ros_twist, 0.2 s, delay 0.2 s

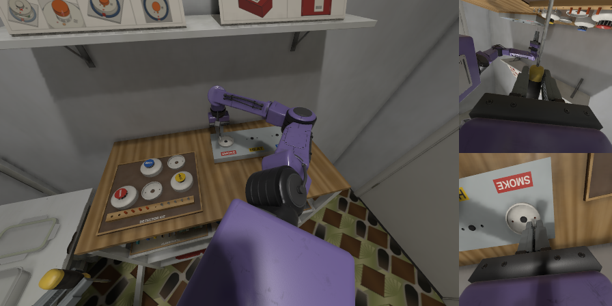R 406 -574 111, 0 0 -100, 78 62 0, 8. L 396 80 194, 0 -100 -6, 100 1 0, 29. Base. Head -62 49. Camera 86 -70 647, 30 -58 -76, -89 -46 0

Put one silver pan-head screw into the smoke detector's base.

right_twist: {linear: {x: 0.001, y: 0.000, z: -0.004}, angular: {x: 0.01, y: 0.01, z: 0.01}}
right_gripper: {position: 0.000}
left_twist: {linear: {x: 0.000, y: 0.000, z: 0.000}, angular: {x: 0.00, y: 0.00, z: 0.00}}
left_gripper: {position: 0.000}
cmd_vel: {linear: {x: 0.000, y: 0.000}, angular: {z: 0.00}}
head: {pan: 0.00, tilt: 0.00}
